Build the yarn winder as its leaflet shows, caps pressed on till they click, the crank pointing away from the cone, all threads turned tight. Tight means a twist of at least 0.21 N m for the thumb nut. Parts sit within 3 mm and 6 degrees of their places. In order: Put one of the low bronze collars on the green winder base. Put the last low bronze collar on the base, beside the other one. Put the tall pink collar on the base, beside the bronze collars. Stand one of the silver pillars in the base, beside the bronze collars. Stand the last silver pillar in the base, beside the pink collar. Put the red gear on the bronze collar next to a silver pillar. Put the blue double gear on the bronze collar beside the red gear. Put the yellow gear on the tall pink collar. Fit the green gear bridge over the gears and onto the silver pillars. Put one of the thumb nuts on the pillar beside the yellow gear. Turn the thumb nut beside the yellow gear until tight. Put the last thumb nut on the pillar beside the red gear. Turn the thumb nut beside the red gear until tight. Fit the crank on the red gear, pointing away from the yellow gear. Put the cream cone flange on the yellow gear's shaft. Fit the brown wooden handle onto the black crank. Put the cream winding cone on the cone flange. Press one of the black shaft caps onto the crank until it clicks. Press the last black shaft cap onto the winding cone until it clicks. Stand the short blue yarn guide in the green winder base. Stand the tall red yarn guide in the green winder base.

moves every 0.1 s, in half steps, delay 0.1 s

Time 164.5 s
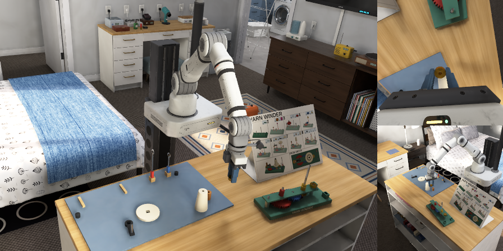C528 R558704532500600500524500403028e530592605

R612510490
R612510490
R610512490
R602516494
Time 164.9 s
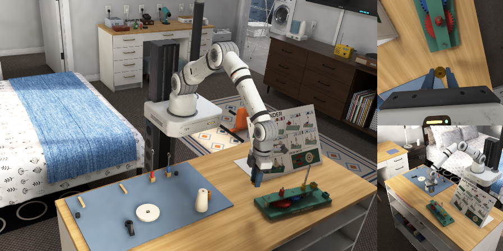C528 R581706530499600500525500403028e542601602

R586520494
R558524497500498498500
R532530497
R512526498
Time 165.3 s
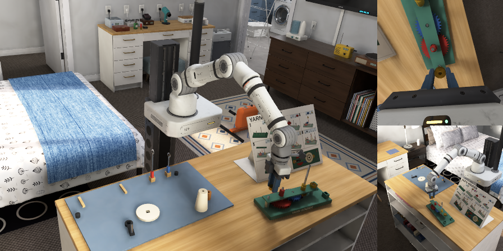C528 R596710529499600500525500403028e552611600

R502518500
R500508500
hold
hold
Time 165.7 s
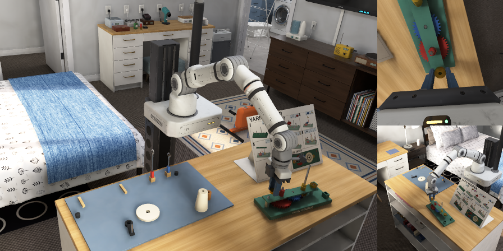C528 R597714529500600500525500403028e553614599

hold
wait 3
R492502501
R484506503
R482508503
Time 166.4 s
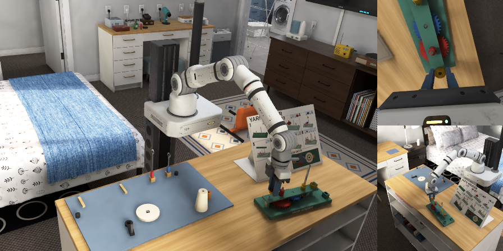C528 R596714529500600500525500403028e553614599

R486508502
R492510501
R496512501
R498512500
